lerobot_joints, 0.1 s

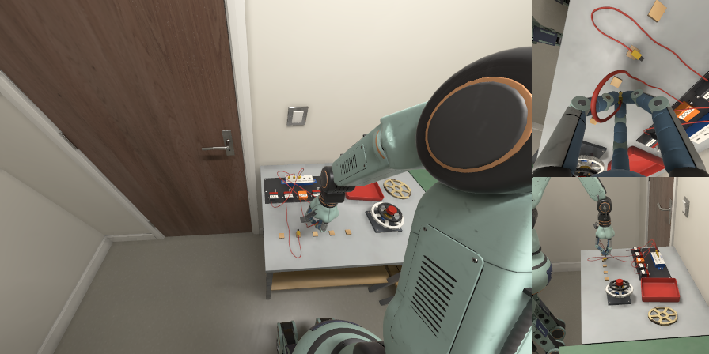R joints 1 16 128 1 29 -1, 360 -8 78, 0 0 -100, 100 -2 0, 2, tips 0 -9 146, 9 5 145, -7 4 145. Torso joints 287. Base. Camera 51 205 688, 67 -4 -74, -6 -100 0
{"j1.pos": 1.3, "j2.pos": 15.9, "j3.pos": 128.0, "j4.pos": 0.7, "j5.pos": 28.9, "j6.pos": -0.5, "grip.pos": 2, "thumb_x.pos": 0.0, "thumb_y.pos": -9.4, "thumb_z.pos": 145.5, "index_x.pos": 8.9, "index_y.pos": 5.1, "index_z.pos": 145.2, "middle_x.pos": -6.9, "middle_y.pos": 4.0, "middle_z.pos": 145.0, "t1.pos": 287.3, "forward.pos": 0.0, "left.pos": 0.0, "turn_left.pos": 0.0}

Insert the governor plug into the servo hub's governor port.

{"j1.pos": 2.2, "j2.pos": 15.3, "j3.pos": 121.8, "j4.pos": 2.5, "j5.pos": 36.3, "j6.pos": 0.2, "grip.pos": 0, "thumb_x.pos": 0.0, "thumb_y.pos": -2.4, "thumb_z.pos": 141.5, "index_x.pos": 3.9, "index_y.pos": -0.9, "index_z.pos": 141.1, "middle_x.pos": -3.9, "middle_y.pos": -1.9, "middle_z.pos": 142.0, "t1.pos": 287.4, "forward.pos": 0.1, "left.pos": 0.0, "turn_left.pos": 0.0}
